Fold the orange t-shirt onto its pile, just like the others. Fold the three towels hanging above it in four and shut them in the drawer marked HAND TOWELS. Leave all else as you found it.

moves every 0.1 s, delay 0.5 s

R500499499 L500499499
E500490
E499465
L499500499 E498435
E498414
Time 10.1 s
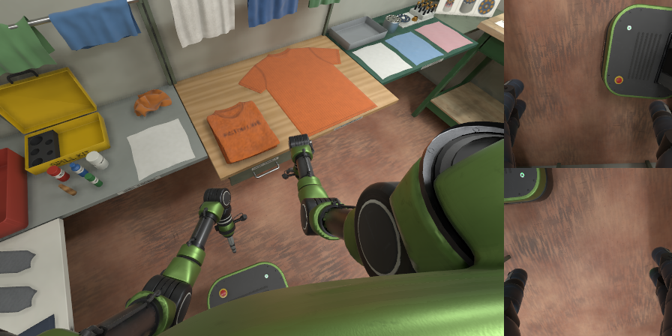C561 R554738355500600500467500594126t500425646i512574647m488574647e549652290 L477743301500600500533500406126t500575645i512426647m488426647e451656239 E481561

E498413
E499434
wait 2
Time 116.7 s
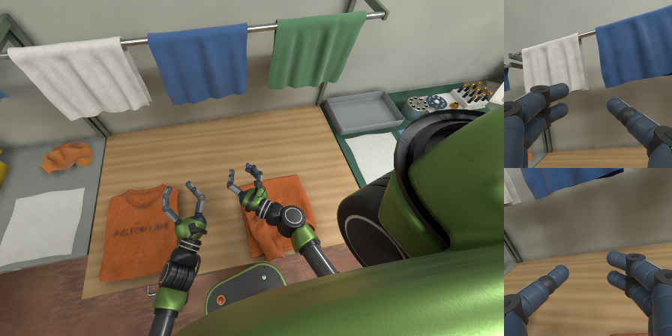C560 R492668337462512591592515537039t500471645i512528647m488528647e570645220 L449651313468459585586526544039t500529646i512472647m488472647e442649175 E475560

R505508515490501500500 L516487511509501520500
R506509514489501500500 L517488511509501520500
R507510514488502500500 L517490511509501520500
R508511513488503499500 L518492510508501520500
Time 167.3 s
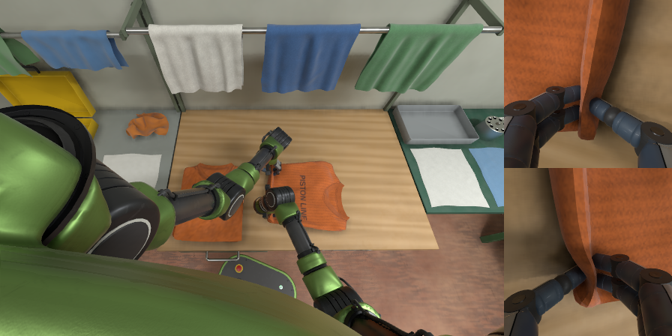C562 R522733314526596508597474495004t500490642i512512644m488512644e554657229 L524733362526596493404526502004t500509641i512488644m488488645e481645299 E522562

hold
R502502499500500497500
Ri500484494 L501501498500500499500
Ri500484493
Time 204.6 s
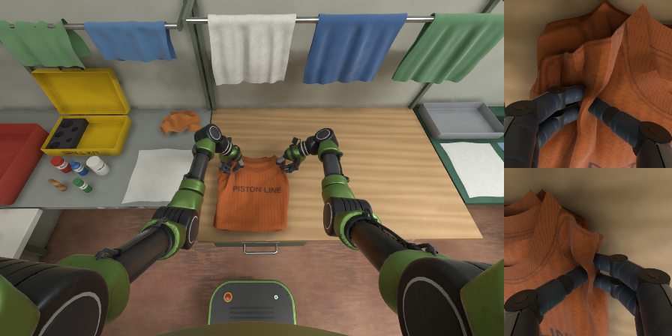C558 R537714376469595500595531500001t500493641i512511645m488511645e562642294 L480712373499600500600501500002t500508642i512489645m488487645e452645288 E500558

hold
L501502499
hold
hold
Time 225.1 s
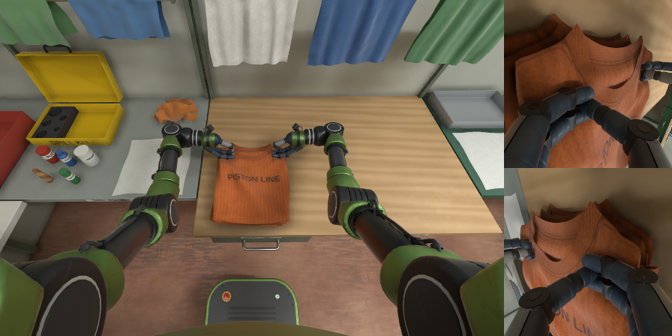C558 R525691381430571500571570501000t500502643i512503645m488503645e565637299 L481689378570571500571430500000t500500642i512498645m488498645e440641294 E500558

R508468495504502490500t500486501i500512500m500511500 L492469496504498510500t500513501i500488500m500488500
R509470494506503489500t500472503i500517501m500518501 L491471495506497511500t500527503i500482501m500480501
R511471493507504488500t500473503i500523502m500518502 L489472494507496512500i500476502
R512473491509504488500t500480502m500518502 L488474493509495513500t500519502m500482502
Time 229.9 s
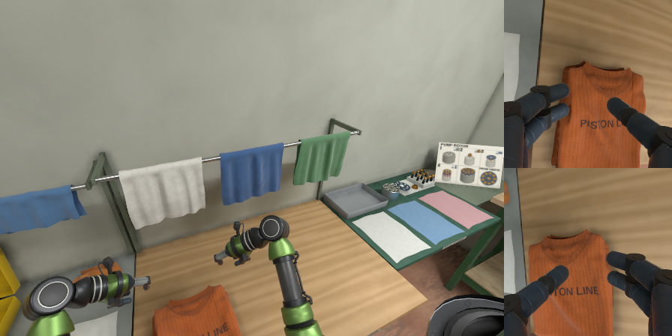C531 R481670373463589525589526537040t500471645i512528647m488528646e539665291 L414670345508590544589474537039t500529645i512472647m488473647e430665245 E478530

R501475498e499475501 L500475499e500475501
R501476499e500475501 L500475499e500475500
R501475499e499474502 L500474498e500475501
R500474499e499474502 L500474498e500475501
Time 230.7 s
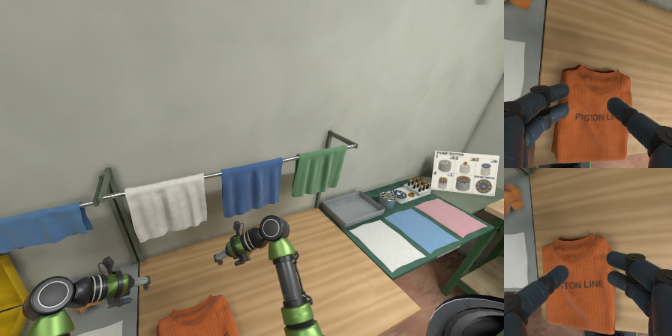C531 R481670373463589525589526537040t500471645i512528647m488528646e539665291 L414670345508590544589474537039t500529645i512472647m488473647e430665245 E478530

R501492498 L500492499
hold
hold
hold
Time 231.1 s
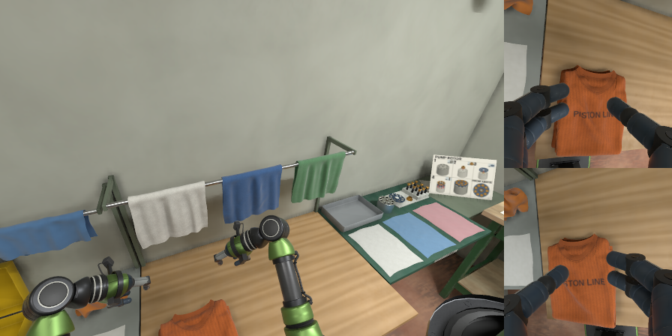C531 R481670373463589525589526537040t500471645i512528647m488528646e539664291 L414670345508590544589474537039t500529645i512472647m488473647e430664245 E478530

hold
R500498499
hold
R500497499501499499500 L501498499501500501500
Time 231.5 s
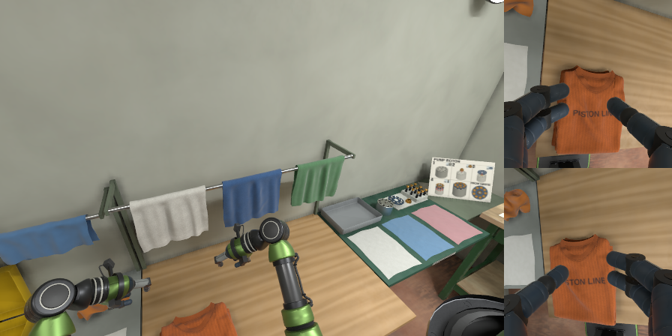C530 R481672373463589525589526537040t500471645i512528647m488528646e539664290 L414672345508590544589474537039t500529645i512472647m488473647e430664245 E478530

R500496500502499499500 L500496500501501502500m500499500
R499494502504498499500 L499494501503503504500
R499492503507496499500 L499491502505504506500
R498488504511494499500 L499488503507506509500
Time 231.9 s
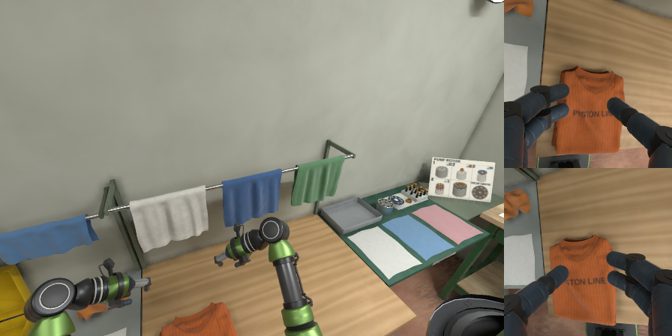C531 R481672373463589525589526537040t500471645i512528647m488528646e539664290 L414671345508590544589474537039t500529645i512472647m488473647e430664245 E478530

R498484505515493498500i500501500m500501500 L498485505509507512500t500501500i500499500
R497482506518492498500 L497482506511508514500
R497481507519491497500 L497481507512508515500
R497481508519491497500 L497480507511509515500
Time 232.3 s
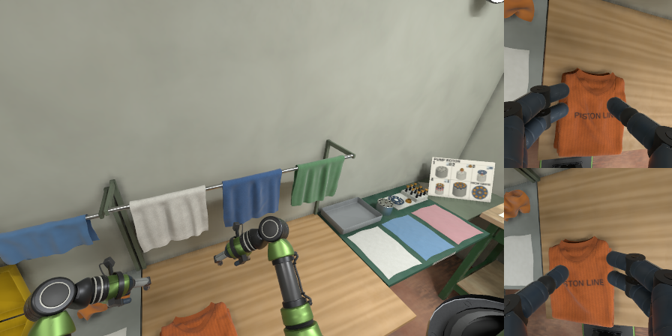C530 R481671373464589527589525539040t500471645i512528647m488528646e539664291 L414671345507589545590475536039t500529645i512472647m488472647e430664245 E478530

R496480508519491497500t500499500i500501500 L497480508511509516500m500499500
R496480508519490497500 L496480509511510516500
R496480508519490496500 L496481508511510516500
R497480509519490496500 L496480508511510516500
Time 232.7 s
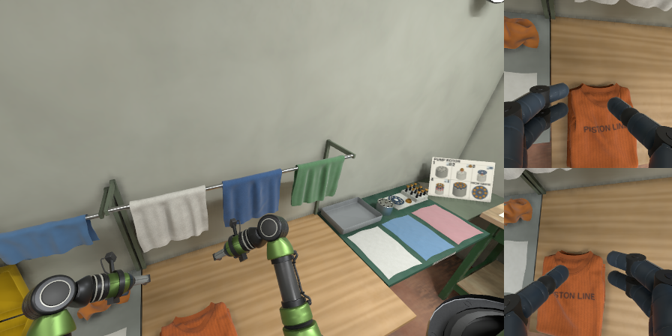C531 R480666376463585538586516549040t500471645i512528647m488528646e538664291 L412666347499584554595485526040t500529645i512472647m488472647e431664245 E478530

R497480509519490495500t500499500m500501500 L496480508510510516500t500501500i500499500
R497481509518490495500 L496480508510510516500
R496481509518490495500 L496481508510510516500
R496481509518490495500 L497481508510510517500
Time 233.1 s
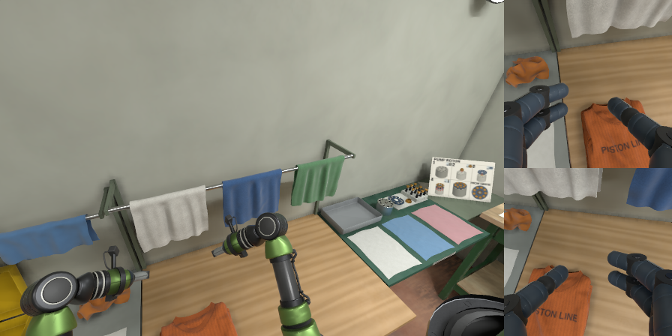C531 R478658380460574554578497562041t500470645i512529647m488529647e537664291 L411658351489574567599503513041t500530645i512471647m488471647e431664246 E478530

R496480509519490495500i500501500m500501500 L497481509509510517500t500501500i500499500m500499500
R497481509518490494500 L496481509509510517500
R497482509518490494500 L496482509508510517500
R497482509518489494500 L496483509508510517500
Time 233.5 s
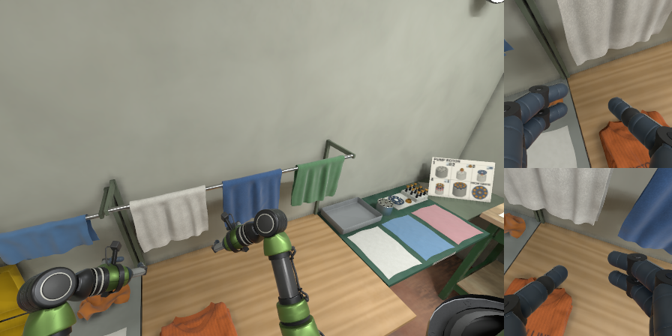C531 R477651384456563565569478569042t500470645i512529647m488529647e536663293 L409651355485562577598522502042t500530645i512471647m488471647e430663248 E478530

R496482509518489493500t500499500i500501500 L496483509508510517500m500499500
R497483509517489493500 L496483508508511517500
R496484509517489493500 L495483508507511517500
R497485509517489493500 L496484508507511517500
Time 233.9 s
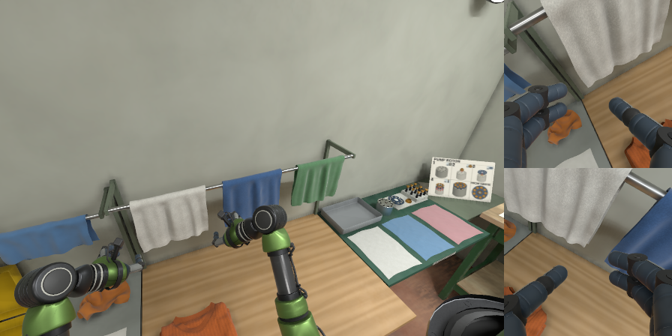C531 R475644387451550572559458569043t500469645i512530647m488530647e535662294 L407644359483549585590542493043t500531645i512470647m488470647e430662250 E478530

R497485509517489492500t500499500i500501500m500501500 L496485509506511518500t500501500i500499500m500499500
R497486509517489491500 L496486509506511518500
R497486509516489491500 L495486509506511518500
R497487510516489491500 L495488508505511517500
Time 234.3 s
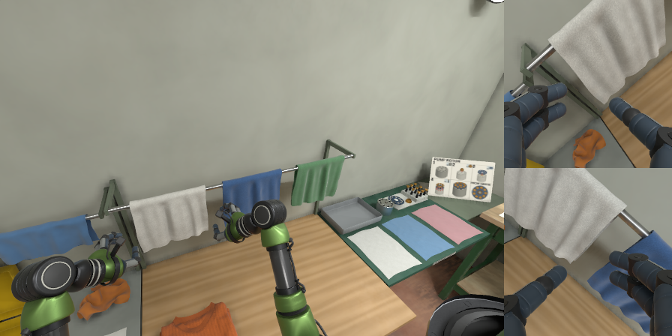C531 R474639391446540574547441566044t500469645i512530647m488530647e535660297 L406639362485539591580559488044t500531645i512470647m488470647e429661252 E478530

R497488509516489491500t500499500m500501500 L495488508505511518500t500501500i500499500m500499500
R497489509516489491500 L496489508505511518500
R497489509515488491500 L496490508504511518500
R497489508515488490500 L496489508504511518500
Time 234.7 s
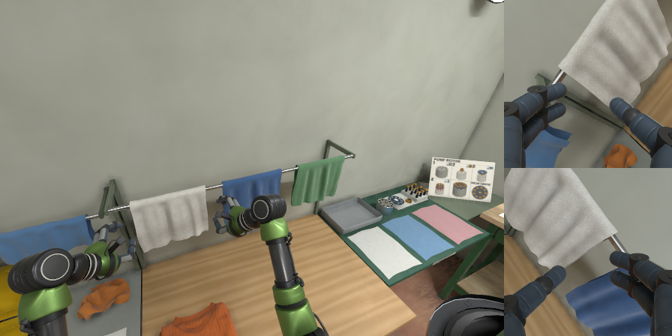C531 R472633395438529573529422556046t500468645i512531647m488531647e534659300 L404633366492528596560578483045t500532645i512469647m488469647e427659255 E478530

R497490508515488490500i500501500m500501500 L497489508504512518500t500501500i500499500
R496489508515488490500 L497490508504512517500
R496489508515488490500t500499500m500501500 L497489508503512517500i500499500m500499500
R496489508515488490500i500501500 L498489508503512518500
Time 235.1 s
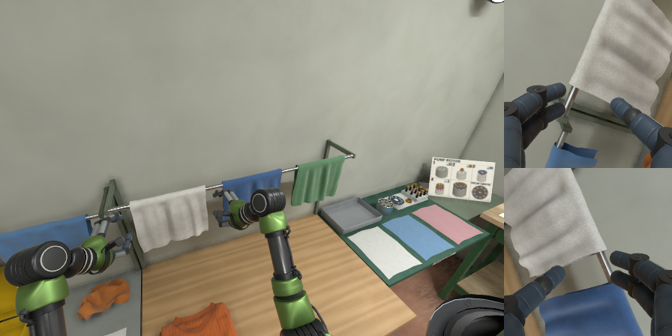C531 R471629398431523569515411544047t500467645i512531647m488531647e533656304 L403629369499522598542589481046t500532645i512469647m488469647e425657258 E478530

R496490507514488489500 L498489508503512518500
R496490507514488489500 L498490508503512518500
R495490507514488489500i500501500m500501500 L498490508502511518500t500501500i500499500m500499500
R495490507514488489500 L499491508502512518500
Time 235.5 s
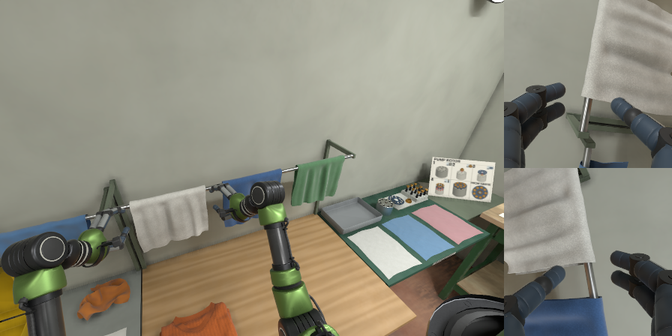C531 R469626401424519562498404528047t500467645i512532647m488532646e532653308 L402626372509518598518596481048t500533645i512468647m488468647e423654261 E478530

R495491506514488489500 L499491508502512517500
R495491506513488489500 L499491508502512517500
R495492506513488489500t500499500i500501500m500501500 L499491508501512518500t500501500i500499500m500499500
R495491506513488488500 L499492508501512518500
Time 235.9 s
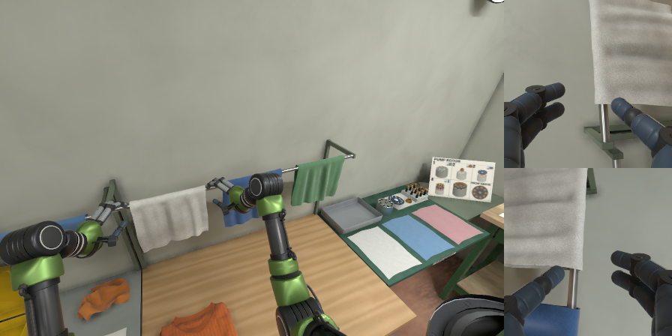C531 R467622405417519552481402506049t500466645i512532647m488532646e531650313 L401622376521518596491598484048t500533645i512468647m488468647e421651265 E478530

R496492506513488488500 L499492508501512518500
R495492506513488488500t500499500 L499493507500512517500
R495494506513487488500 L500493507500512518500
R495494505512487487500 L500493507500512518500
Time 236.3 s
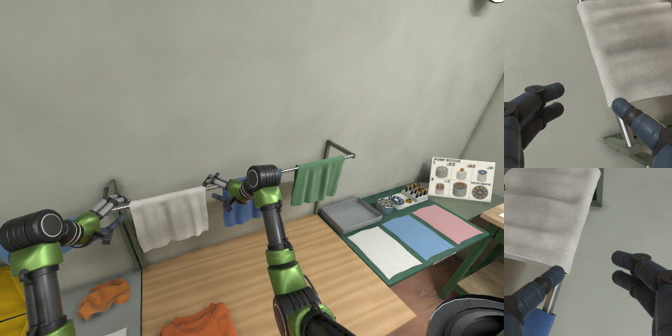C531 R465620407413522543470405488049t500466645i512533647m488533646e529646317 L400619379530521593471595488050t500534645i512467647m488467647e419647270 E478530

R495494505512487487500t500499500i500501500m500501500 L500494507500512518500t500501500i500499500m500499500
R495495505512488487500 L500494507499512517500
R494495505512488487500 L500496507499513517500
R494496505511488487500 L500496507499513517500
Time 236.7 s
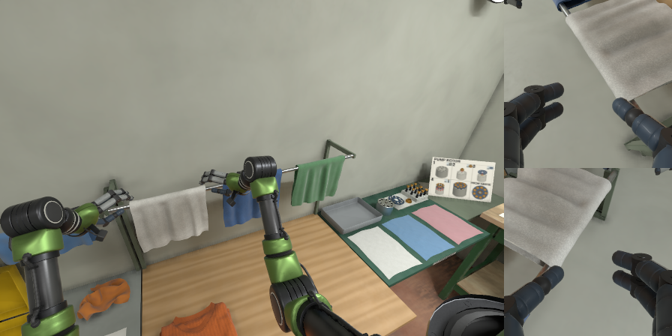C531 R463617410410530532459415466051t500466645i512533647m488533646e527641321 L400617382539529587447585495051t500535645i512467647m488466647e417642274 E478530

R495496505511487487500i500501500m500501500 L500497507499513518500i500499500m500499500
R495497505511487487500 L500496507498512518500
R495497504511487486500 L500497507498512518500
R495497504510487486500 L501498507498512517500
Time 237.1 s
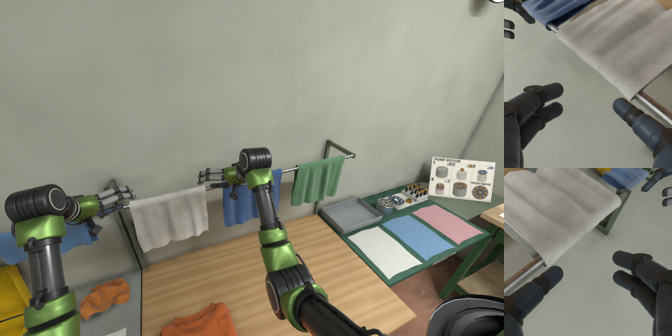C531 R461616412411540523454429447052t500465645i512534647m488534646e525636325 L400615385545539580430571505052t500535645i512466647m488466647e416637278 E478530

R495498504510487486500t500499500i500501500m500501500 L501498507498513517500t500501500i500499500m500499500
R494498504510487486500 L501498507497513517500
R494498504510487486500 L501497507497512517500
R494498504510488486500 L501498507497512517500
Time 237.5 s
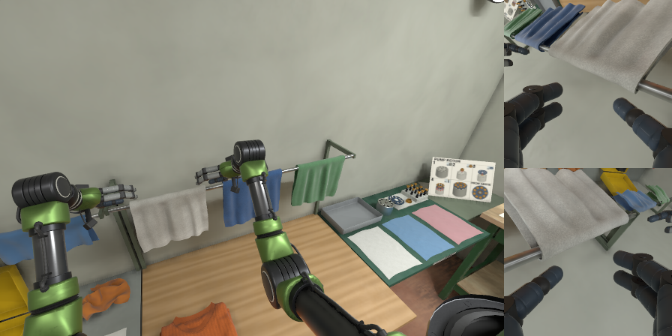C531 R459615414415550516454443432053t500465645i512534647m488534646e522630328 L400615388547549573419556515053t500535645i512466647m488465647e416631283 E478530

R494498504510487486500t500499500i500501500m500501500 L501498507497512517500t500501500i500499500
R494499503509487485500 L502498506496513517500
R494498503509487485500 L502498506496513517500
R494499503509487485500 L502499506496513517500
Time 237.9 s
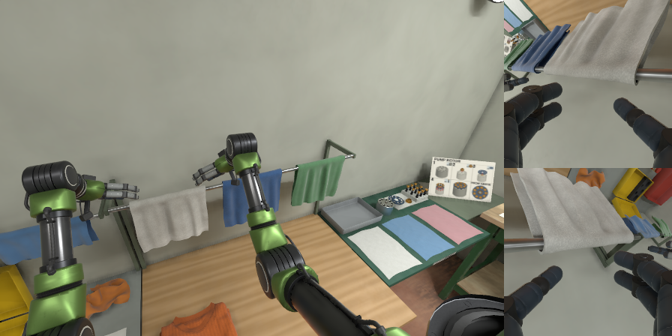C531 R457615415423563510458460419054t500464645i512535647m488535646e519625331 L400615391546562563412539527054t500536645i512465647m488465647e416626287 E478530

R494498503509487486500t500499500 L502499506496513517500m500499500
R494499503508487486500 L503499506495513517500
R494499502508487485500 L503499506495513516500
R493500502508487485500 L503500506495513516500
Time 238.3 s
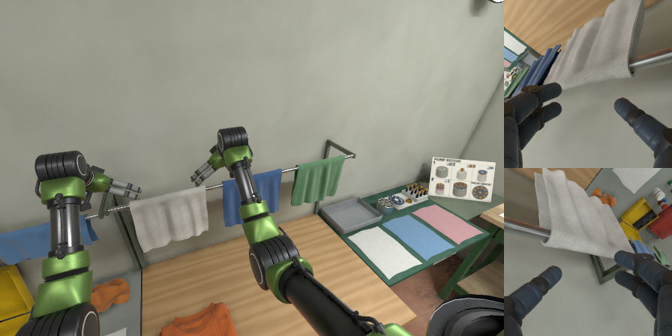C531 R455615417435576506468479408055t500463645i512536647m488536646e515619332 L400615394541575552411520541055t500537645i512464647m488465647e418620291 E478530

R493500502508487485500i500501500m500501500 L503500506495513516500t500501500i500499500m500499500
R494500502508487485500 L503500506495513516500
R493500502508487485500 L503500506494513516500
R494500502507487484500 L503500506494513516500
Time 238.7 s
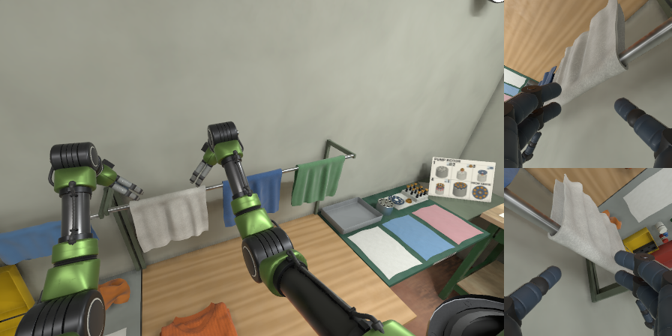C531 R453615419449586505481494402056t500463645i512536647m488536646e511613333 L400615396532586541416505555055t500537645i512464646m488464647e420615294 E478530

R494501501507487484500t500499500i500501500m500501500 L504500506494513516500t500501500i500499500m500499500
R494501501506487485500 L503501505494512516500
R494502501505488486500 L504501505493512515500
R495500501504489488500 L503501504494510512500
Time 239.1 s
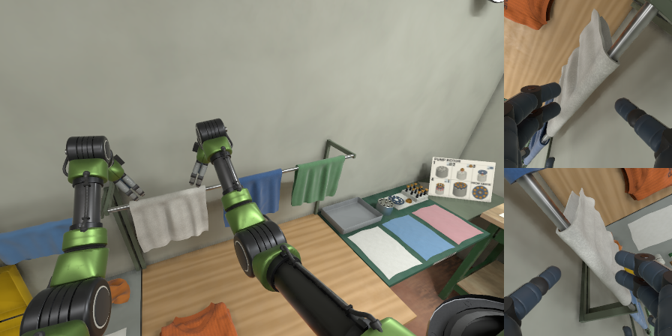C531 R451616420465594506498506400057t500463645i512536646m488536646e507608333 L401615399520593530427493568057t500537645i512464646m488464646e423610297 E478530

R496501499504491489500 L502500502495509510500
R498500499503494492500 L502501501496506507500
R499500498502496495500 L502500500497504505500
hold
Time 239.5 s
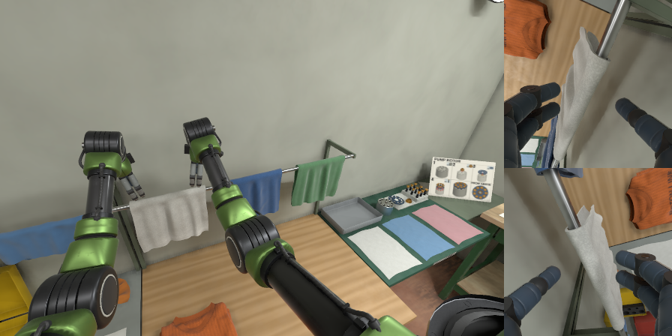C531 R449616422481598509513512402058t500462645i512537646m488537646e502604332 L401616401507597522439487578058t500538645i512463646m488463646e426604300 E478530

R500499498 L501500498500501501500
hold
hold
hold
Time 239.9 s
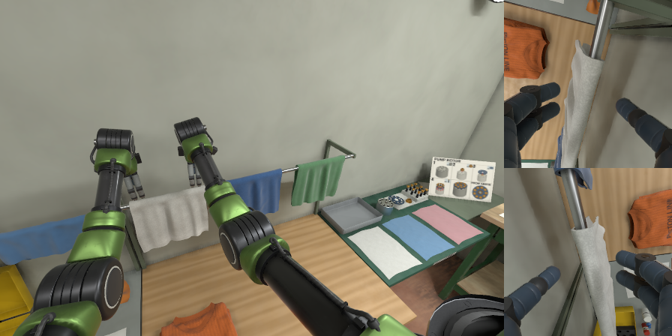C531 R448617422494599512527513405058t500462645i512537646m488537646e499600332 L402617403495599514451486586058t500538645i512463646m488463646e429600302 E478530

hold
hold
R502499497 L500499497
hold
